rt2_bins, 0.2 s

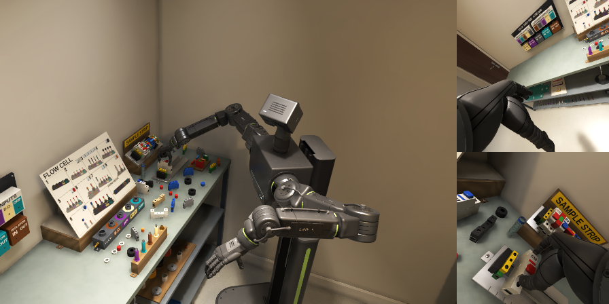R 463 -556 93, 0 0 -100, 85 -52 0, 26, tips 12 13 104, 12 65 105, 5 37 53, -8 35 47, -18 35 43. L 363 465 351, 0 0 -100, -100 0 0, 81, tips 13 10 103, 18 -89 104, 3 -90 105, -11 -90 102, -24 -88 86. Base. Camera 589 1232 1193, -22 -84 -49, -97 21 8

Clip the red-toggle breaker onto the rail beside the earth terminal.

0 130 132 125 128 128 124 223 128 128 128 128 128 128 128 128 128 128 128 128 128 128 128 128 128 128 128 128 128 0 128 128 128 128 128 128 128 128 128 128 128 128 128 128 128 128 128 128
